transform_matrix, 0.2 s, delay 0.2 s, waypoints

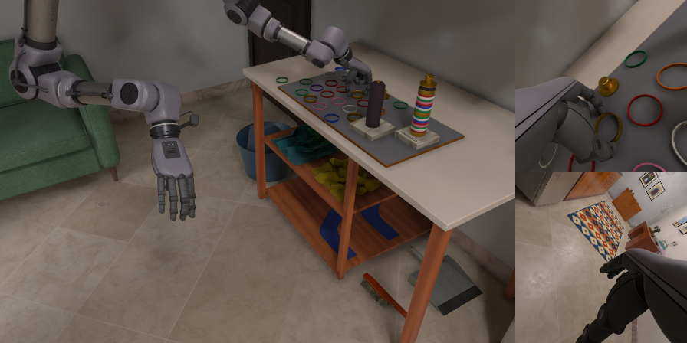R 299 -288 766, -8 -23 -97, 89 -46 3, 96, tips 15 -12 123, 26 105 124, 5 106 125, -16 106 122, -40 102 103. L 391 554 689, 0 1 -100, -66 -75 -1, 29, tips 15 -15 124, 23 -75 126, 5 -44 72, -11 -40 64, -27 -38 57. Base. Camera 855 -779 1363, -45 66 -59, 84 54 -4
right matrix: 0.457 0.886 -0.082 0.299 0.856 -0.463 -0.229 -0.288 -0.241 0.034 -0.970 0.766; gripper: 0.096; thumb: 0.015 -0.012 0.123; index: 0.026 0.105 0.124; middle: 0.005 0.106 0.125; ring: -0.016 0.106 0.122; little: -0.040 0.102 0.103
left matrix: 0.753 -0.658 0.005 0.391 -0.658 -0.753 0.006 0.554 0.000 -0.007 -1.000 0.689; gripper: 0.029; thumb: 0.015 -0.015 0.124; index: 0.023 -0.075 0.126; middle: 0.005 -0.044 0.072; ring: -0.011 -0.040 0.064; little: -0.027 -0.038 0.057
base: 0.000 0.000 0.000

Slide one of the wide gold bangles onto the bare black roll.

right matrix: 0.457 0.886 -0.083 0.299 0.857 -0.463 -0.223 -0.288 -0.236 0.031 -0.971 0.766
left matrix: 0.747 -0.664 -0.002 0.391 -0.664 -0.747 0.003 0.553 -0.003 -0.001 -1.000 0.699; gripper: 0.015; thumb: 0.015 -0.019 0.124; index: 0.023 -0.071 0.125; middle: 0.005 -0.044 0.069; ring: -0.011 -0.040 0.061; little: -0.027 -0.039 0.055
